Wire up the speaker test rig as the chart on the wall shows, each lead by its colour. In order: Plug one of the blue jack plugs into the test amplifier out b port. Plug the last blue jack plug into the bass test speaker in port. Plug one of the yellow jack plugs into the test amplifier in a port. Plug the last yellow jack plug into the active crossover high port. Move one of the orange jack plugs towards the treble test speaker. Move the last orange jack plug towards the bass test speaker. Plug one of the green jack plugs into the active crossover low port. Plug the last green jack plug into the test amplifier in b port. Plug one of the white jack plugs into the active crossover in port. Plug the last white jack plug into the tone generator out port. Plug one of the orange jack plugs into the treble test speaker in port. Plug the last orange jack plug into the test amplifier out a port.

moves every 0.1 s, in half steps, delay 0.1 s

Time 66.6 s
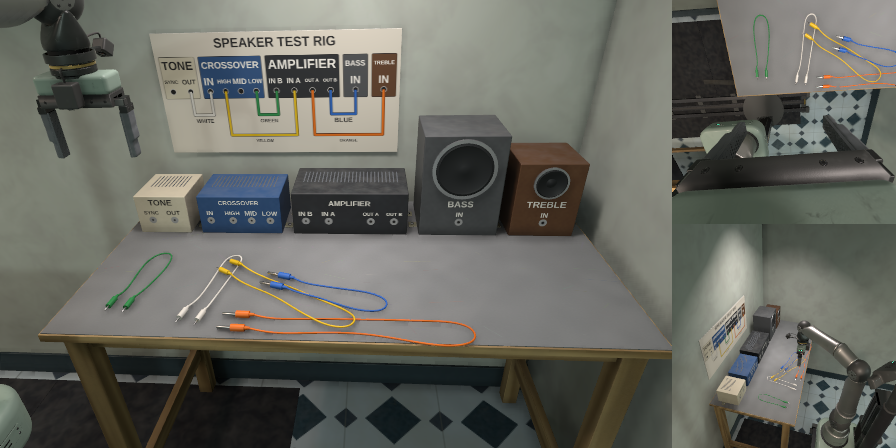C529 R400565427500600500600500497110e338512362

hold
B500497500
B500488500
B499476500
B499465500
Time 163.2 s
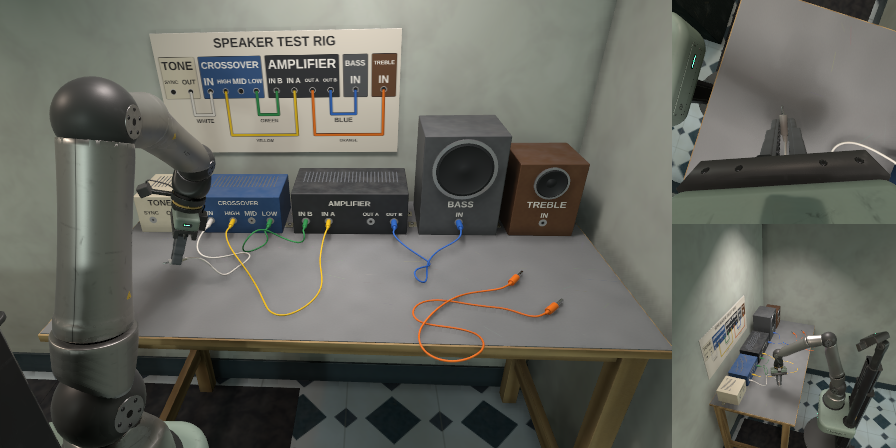C529 R404639464467594492479501598010e423539390

R460500574501578498500
R460500574503578499500
R462500571502578501500
R464500572500578500500
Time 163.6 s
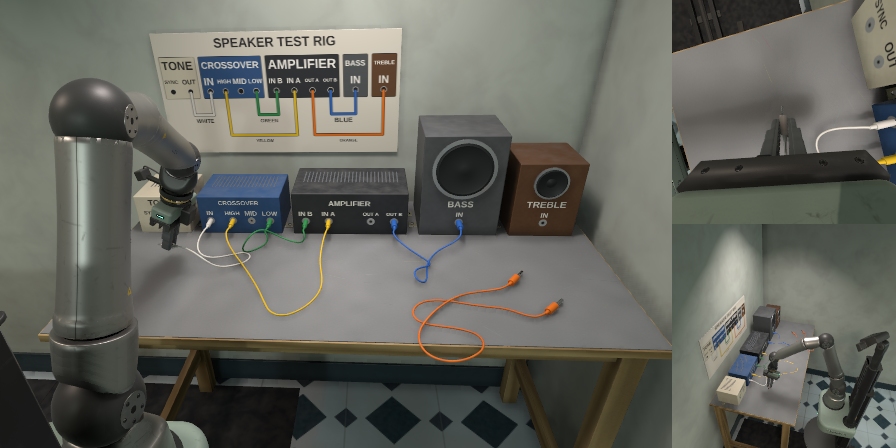C529 R395639480468594512538500593010e419540394

R465500573501576498500
R466502568501578498500
R470506562501578498500
R478512550501576498500
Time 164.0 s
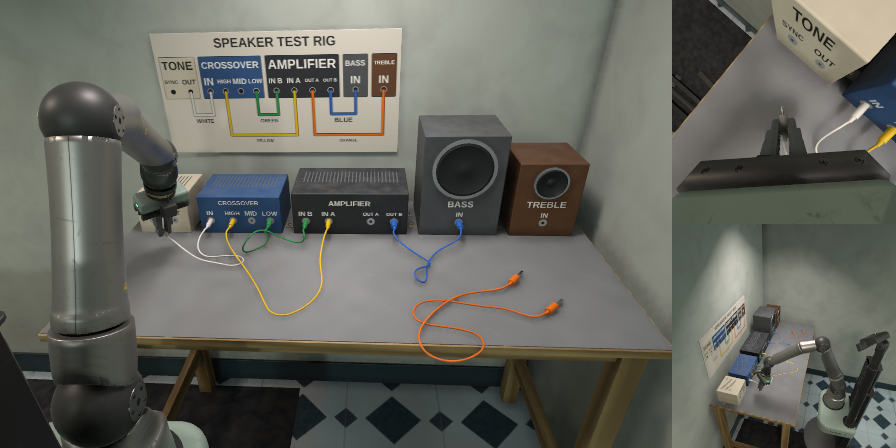C529 R387640495481594527583501556010e410543400

R485520538503574499500
R493524529503564499500
R498524525500550500500
R504520524500534500500
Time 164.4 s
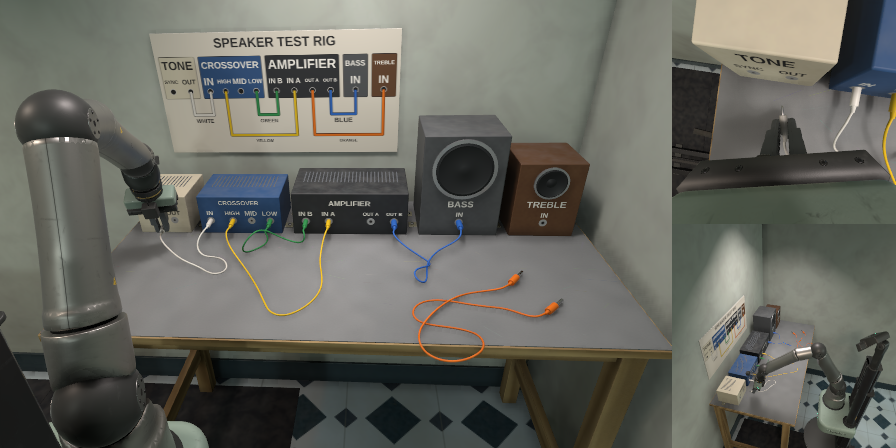C529 R384644503497594534600500508010e399547405

R504512527500520500500
R503504521500510500500
R500502514
hold
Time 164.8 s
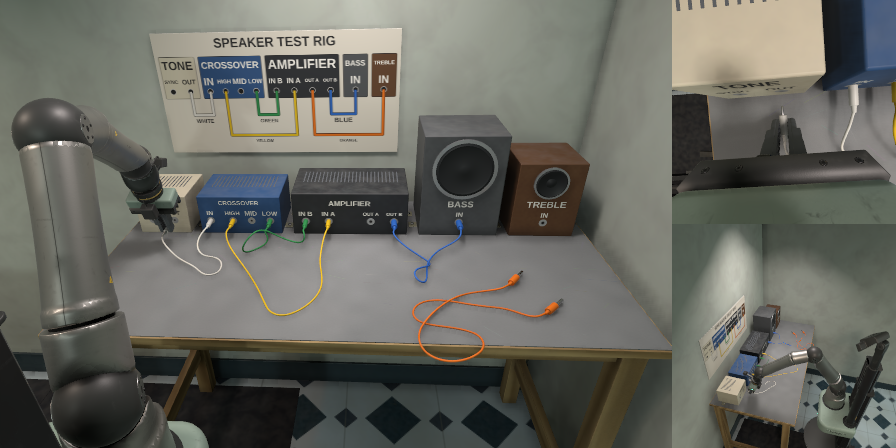C529 R385646508502594534600500494010e396549409

hold
hold
R502498508
R503498518
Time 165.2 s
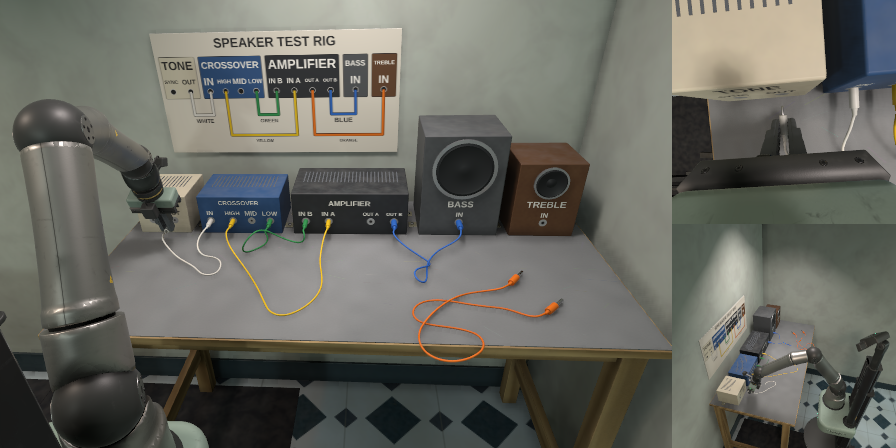C529 R385646508502594534600500494010e396550409

R503500518
R500500514
R500498514
R499500516
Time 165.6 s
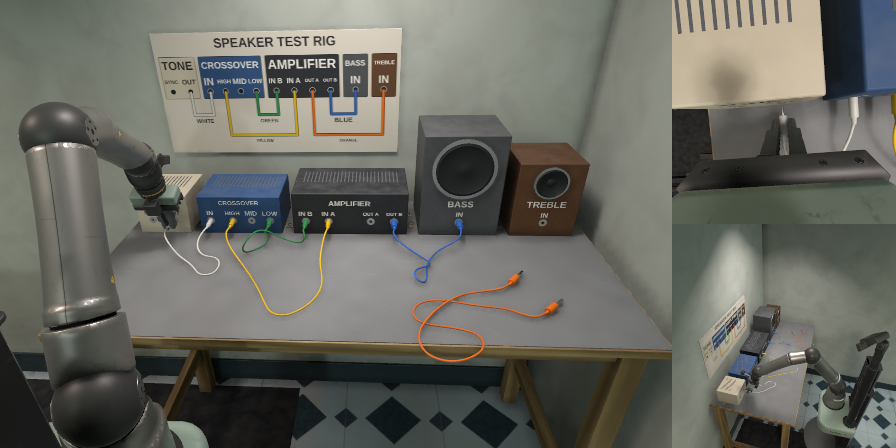C529 R385646512502594534600500494010e396552412

R500500519
R500498522
R500498522
R500498522
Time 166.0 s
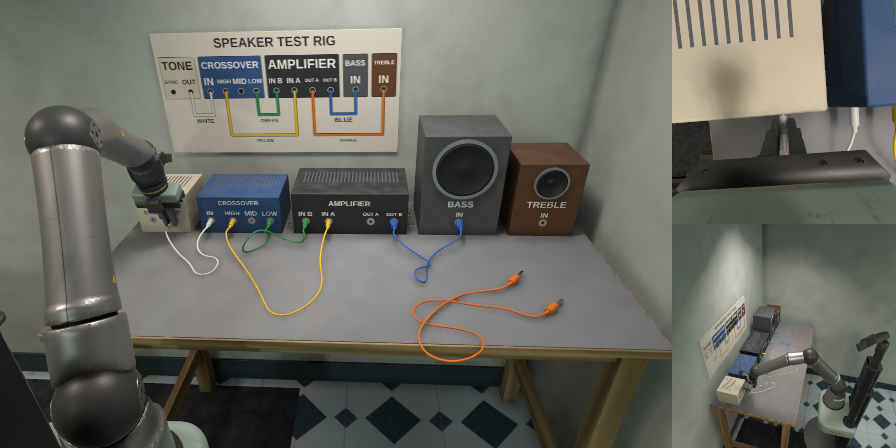C529 R386646515502595532600500494010e396554415

R499500521
R500498512
R498498506
R498498499
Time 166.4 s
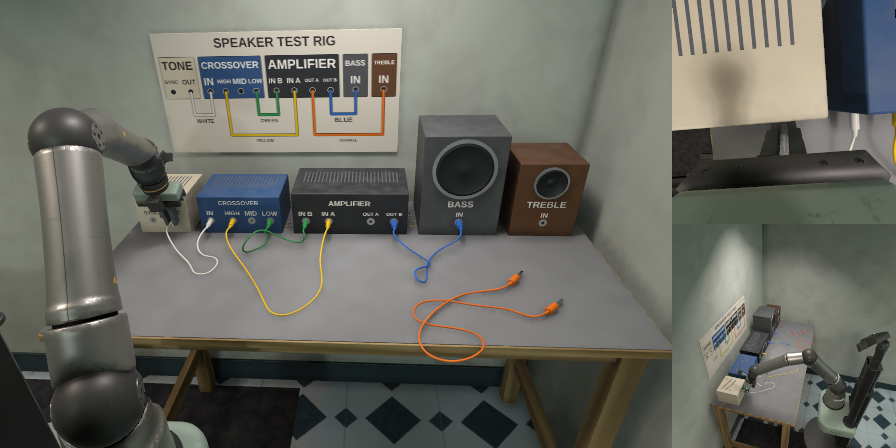C529 R386646516502595532600500494010e396554415

hold
R499498497
hold
hold
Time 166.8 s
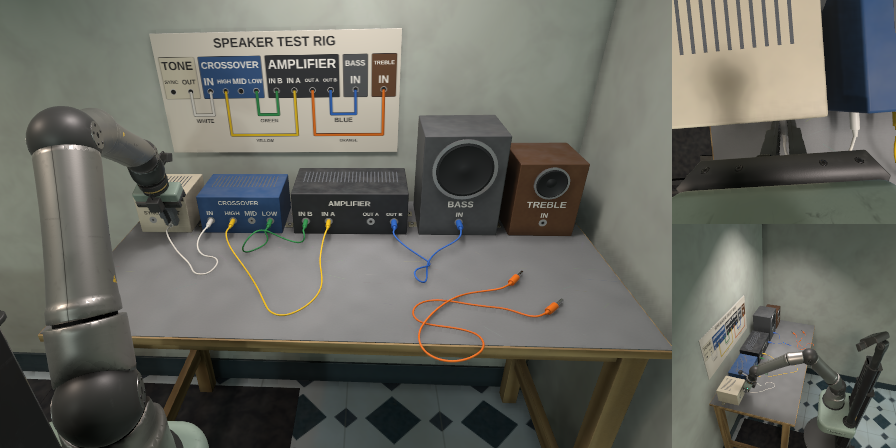C529 R386646516502594534600500494010e396553414

R500498507
R499500516
R501500517
hold
R499500509
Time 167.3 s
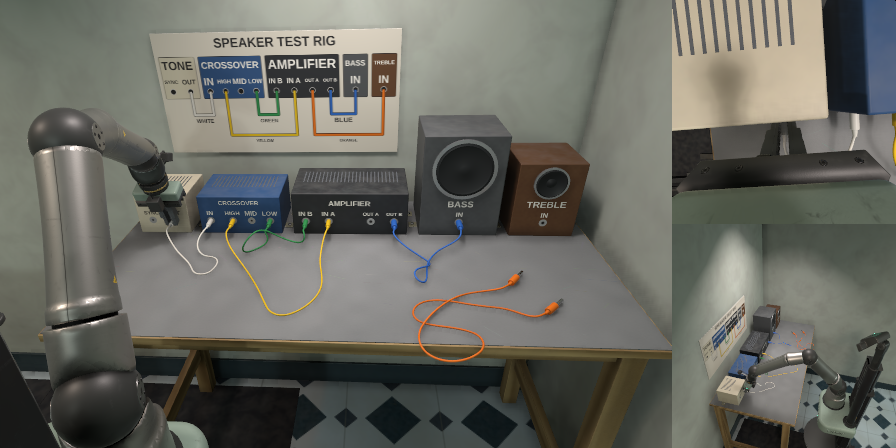C529 R386646516502595532600500494010e396554415

R499500502
R500500500
hold
hold
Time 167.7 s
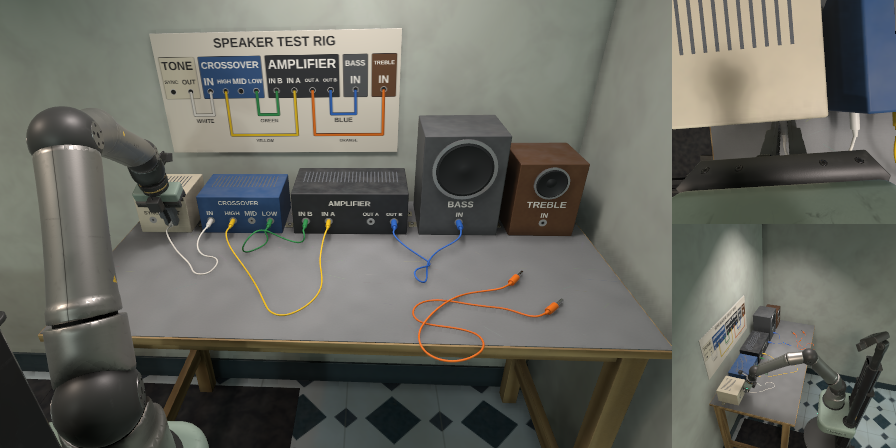C529 R386646516502594534600500494010e396554414

R500500500500500500512
hold
hold
R500500500
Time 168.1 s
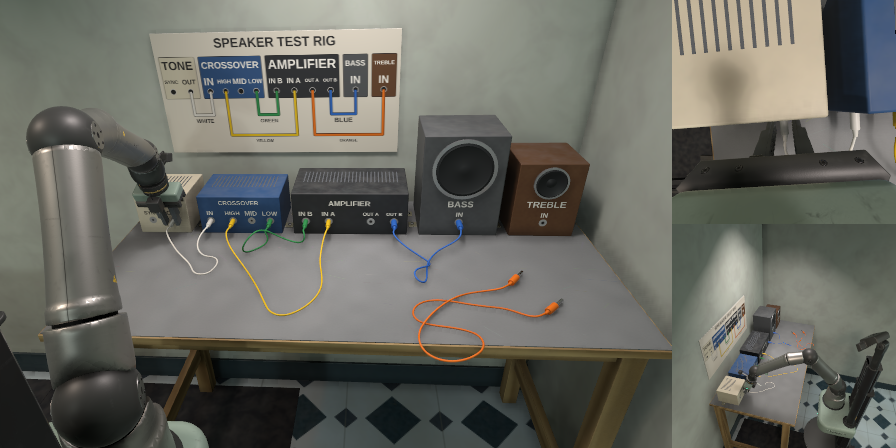C529 R386646516502594534600500494022e396554414

R498496499
R499488497
R501476491
R501464487
R507460485502504501500
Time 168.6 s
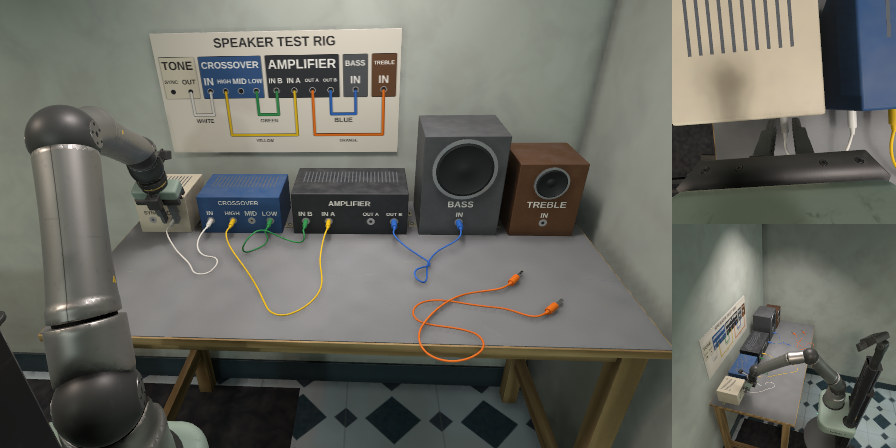C529 R386641514502594534600500494022e397551412

R515466488504514505500
R525470490507528512500
R539470491510544518500
R546470494514558526500
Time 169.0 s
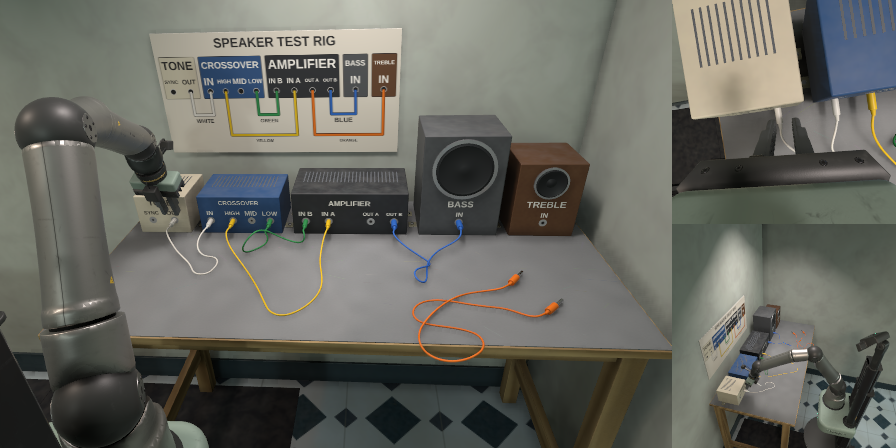C529 R390635512502593537597507479022e399547405

R549468493517570532500
R550468492519578538500
R550466492520578543500
R551468495520576546500
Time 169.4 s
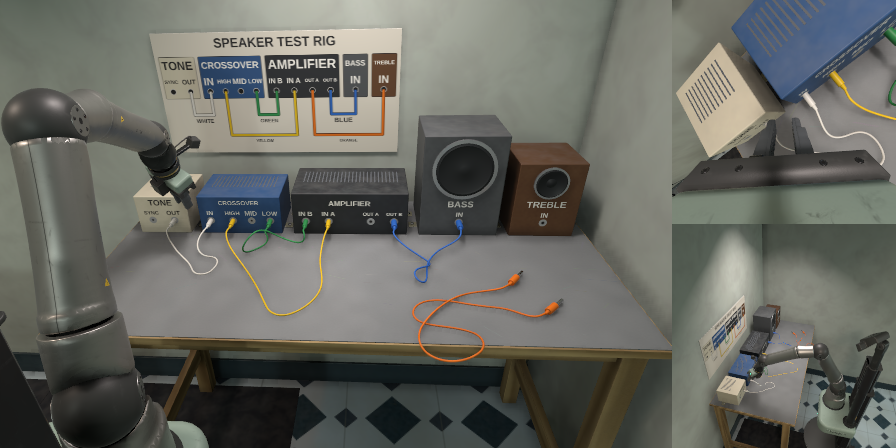C529 R401628511501587549567535435022e401542397

R551472495518574550500
R549478493517572551500
R552484493518572554500
R550490492518570557500
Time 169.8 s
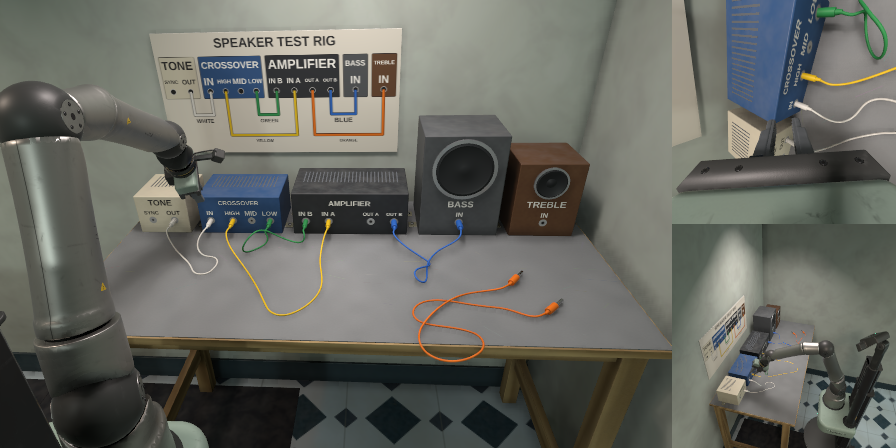C529 R412622509500580560505560420022e405539391

R550494492517566558500
R552496493515564562500
R549496493516562565500
R548498492516560567500
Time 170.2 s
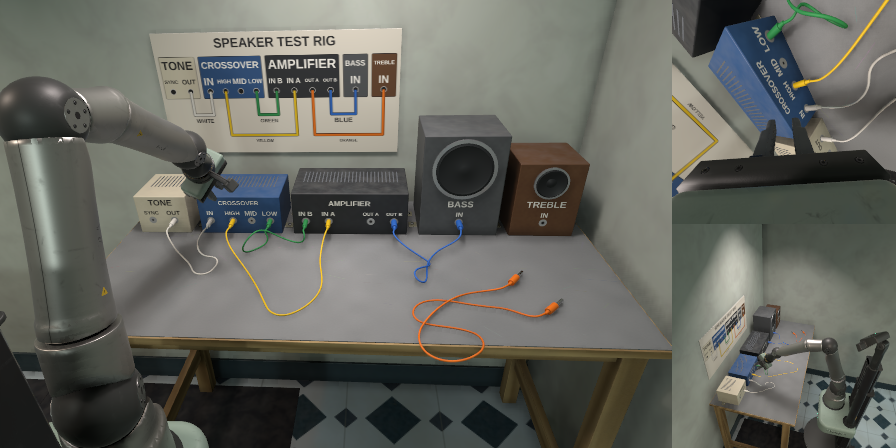C529 R423621508498571570440555442022e411537387

R548496492515558569500
R541496495514552564500
R528496497513544558500
R518498497509532546500
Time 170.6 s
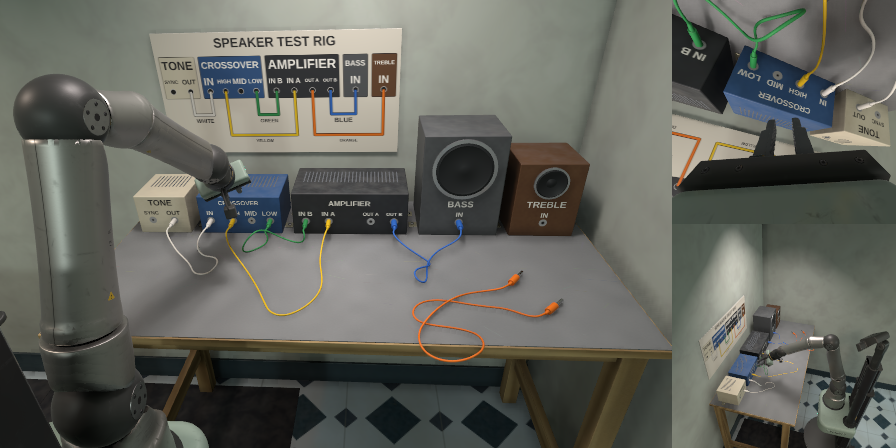C529 R433620506496561579404519480022e417537385

R510496499505520529500
R504498500504510517500
hold
hold
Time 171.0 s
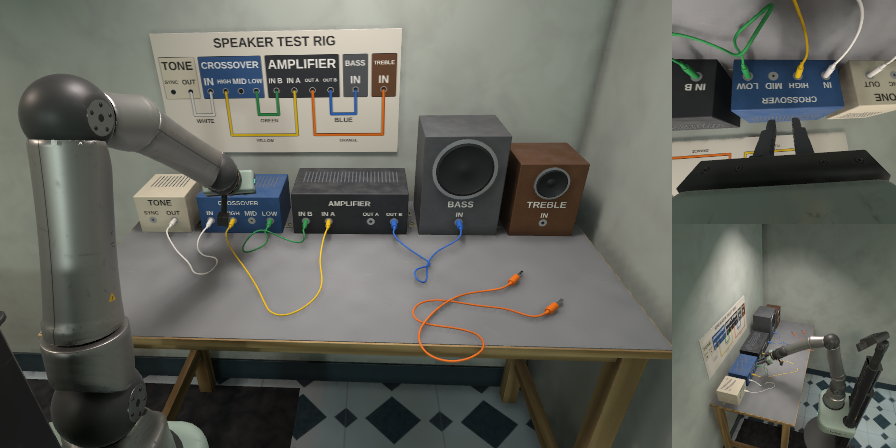C529 R435620506495557582400500494022e418537385

hold
B500501498
B500501491
B500500480
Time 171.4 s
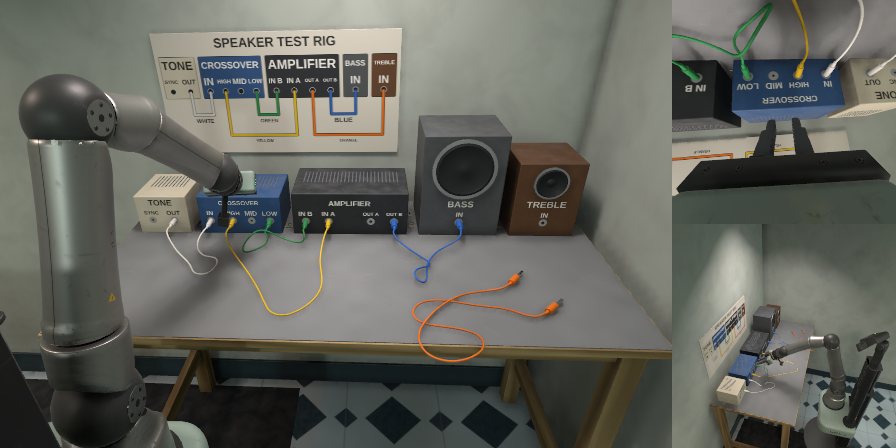C529 R436620506495557582400500494022e418537385

B500500469
B500500460
B500500451
B500500443
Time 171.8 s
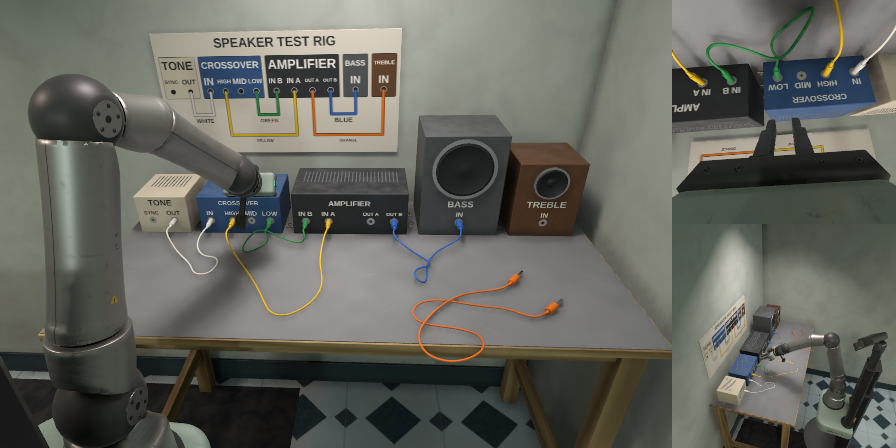C529 R455620502505557582400500506022e422537384

B500500436
B500500431
B500500427
B500500424
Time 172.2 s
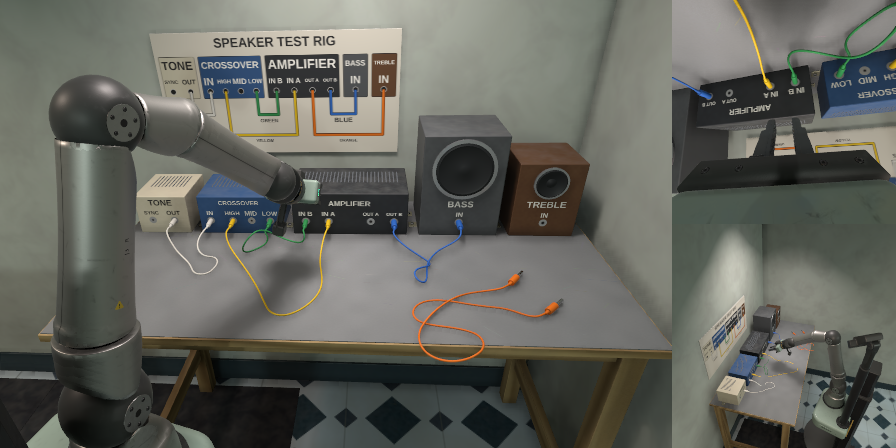C529 R486620490522557579404500527022e430537382

B500500421
B500500421
B500500422
B500500425
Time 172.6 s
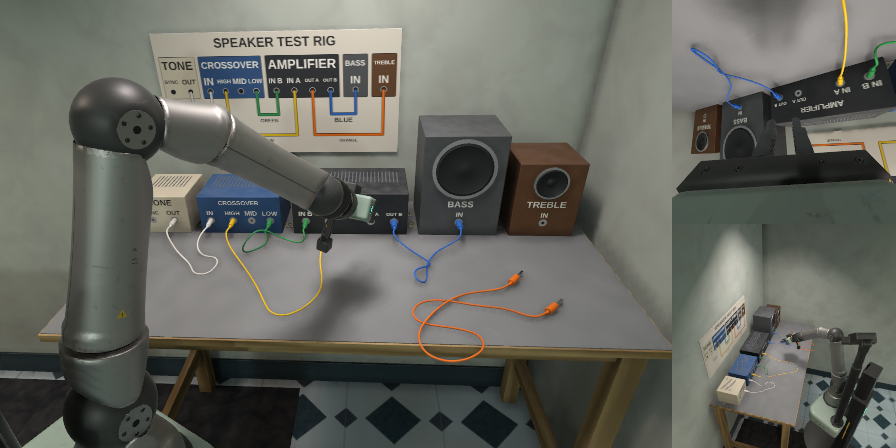C529 R522620465542557570414500552022e438537377

B500500429
B500500434
B500500441
B500500448
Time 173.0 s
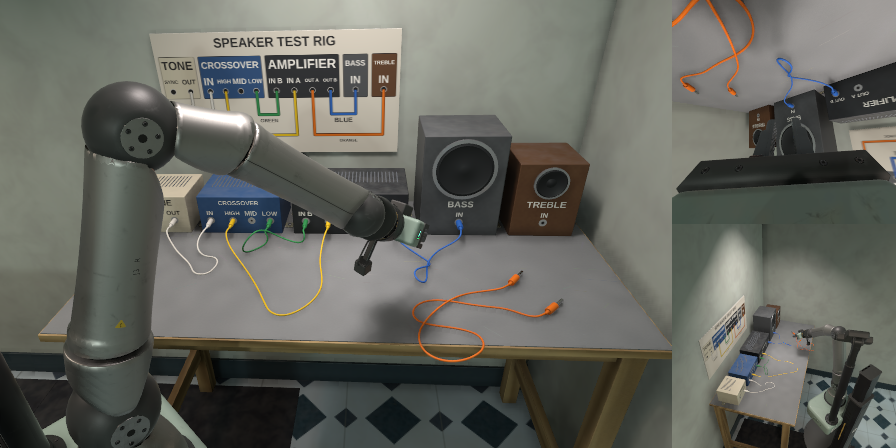C529 R541620444554557562425500566022e443537371

B500500457
B500500466
B500500476
B500500486
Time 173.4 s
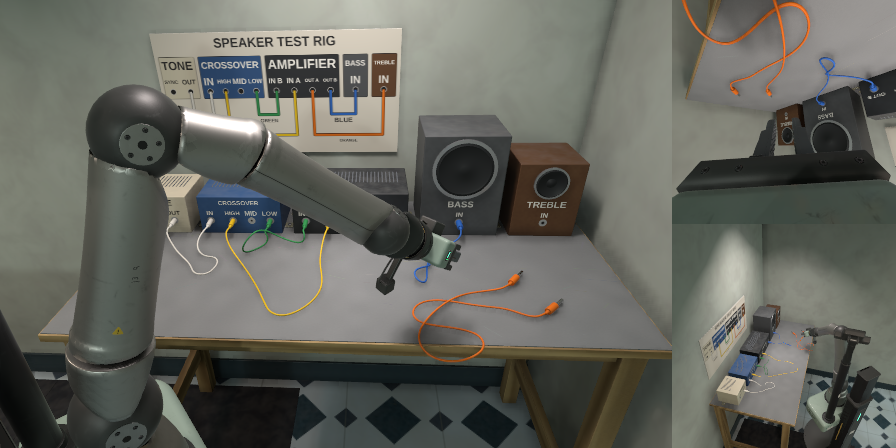C529 R551620430560557556432500574022e446537368

hold
hold
hold
hold
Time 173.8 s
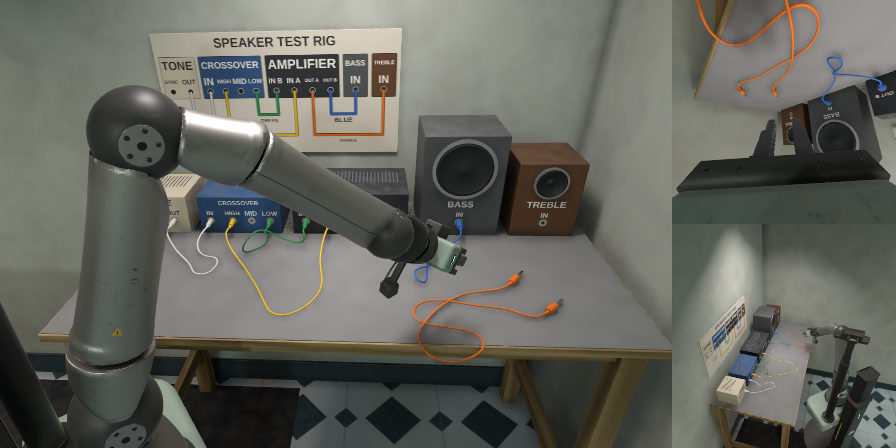C529 R551620429561557555433500574022e446537367

R510500504
R520502510
R539512520
R558524528
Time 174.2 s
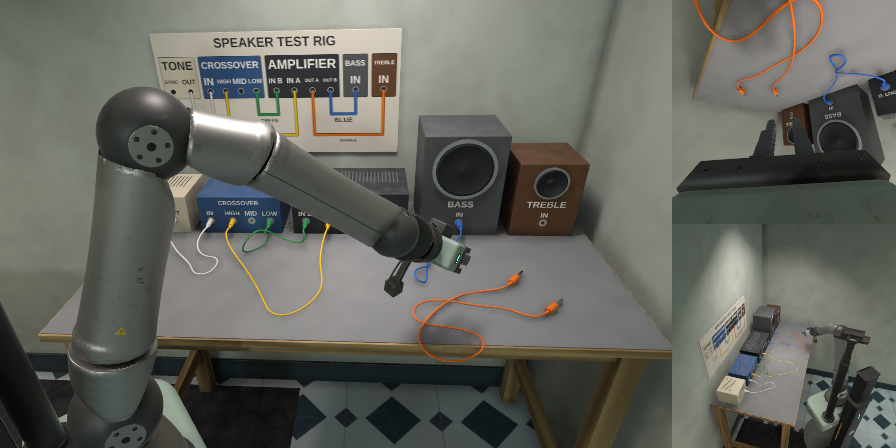C529 R556621431561557555433500574022e450538370

R575554536
R583576541
R580588539
R566586530
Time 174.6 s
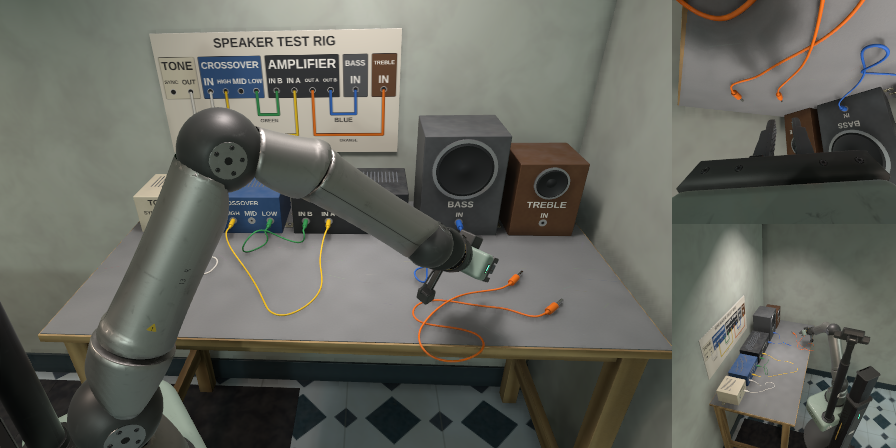C529 R573636440560558555433500574022e468550382

R545564522
R527538513
R511516505
hold
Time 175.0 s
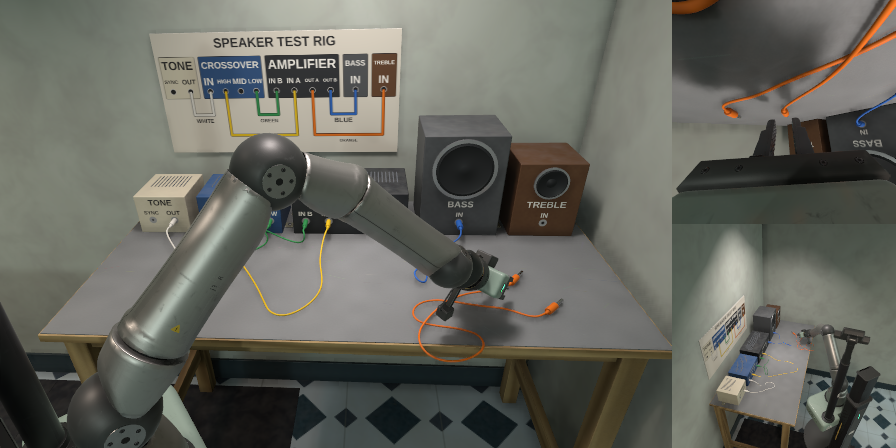C529 R580646443561557555433500574022e476557387

hold
hold
R504504505499502502500
R508508510495506504500
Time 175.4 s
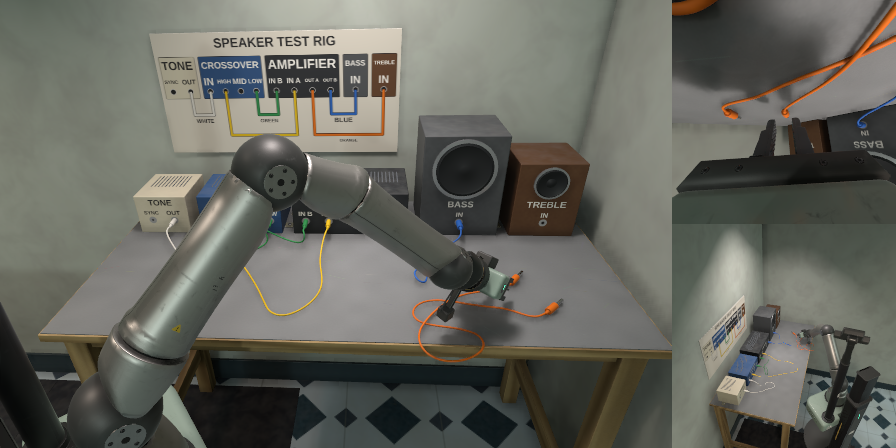C529 R580646444561558555433500575022e476557387

R515518517493508507500
R521522523495510508500
R525526523
R524526522
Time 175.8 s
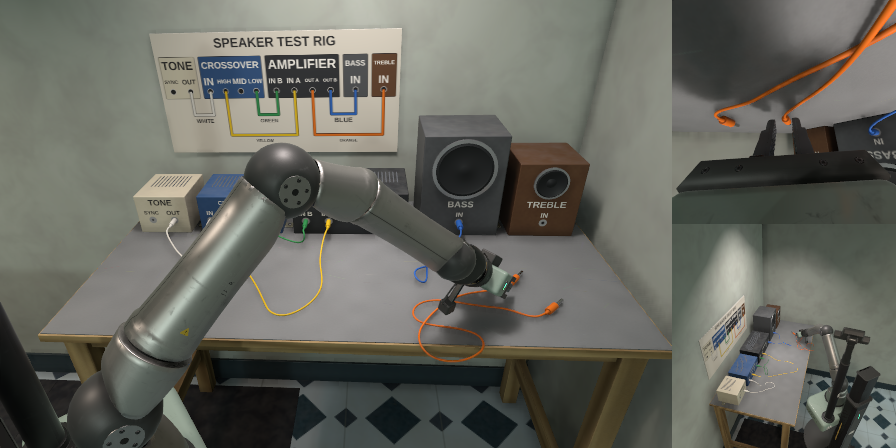C529 R584651448561563549438499578022e481562388

R521520516
R513510509
R505504503
R501500503498500499500
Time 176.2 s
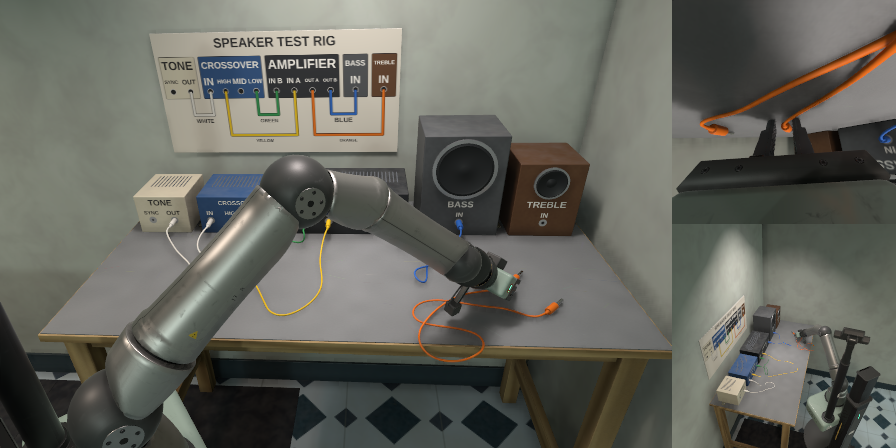C529 R587654450561562549438500578022e484566390

hold
R502500501500500500478
hold
hold
